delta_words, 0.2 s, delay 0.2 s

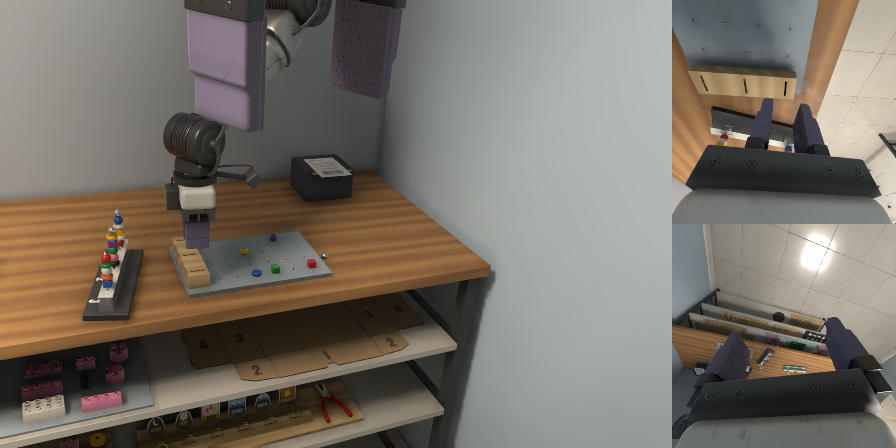R -12 82 342, 0 100 0, -62 0 -78, 94. L -197 508 973, 0 100 0, 30 0 -95, 28. Base. Camera 610, 3 43 90, 100 -8 0

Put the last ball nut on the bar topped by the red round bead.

R right 0 L right 83 down 13 away 51 ccw 2 B500500500
